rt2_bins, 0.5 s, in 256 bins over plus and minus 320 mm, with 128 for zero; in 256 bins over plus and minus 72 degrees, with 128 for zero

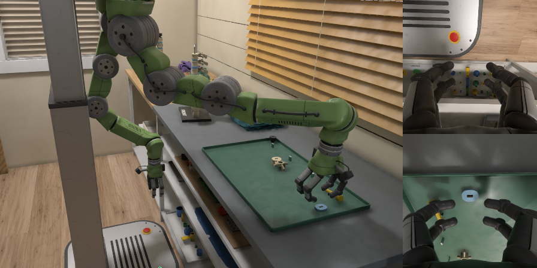R 520 -547 786, 0 7 -100, -100 -1 0, 47, tips 18 -31 130, 18 31 130, -18 31 131, -18 -31 130. L 208 189 430, 0 0 -100, 0 100 0, 59, tips 18 38 146, 18 -38 147, -18 -38 146, -18 38 147. Base. Camera -92 -1198 1320, 33 86 -39, 94 -35 2

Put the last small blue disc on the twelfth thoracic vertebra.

0 127 128 119 127 128 129 162 128 129 128 128 127 128 128 127 128 128 129 128 128 128 128 128 128 128 135 128 128 128 128 128 128 128 128 128 128 128 128 128 128 128
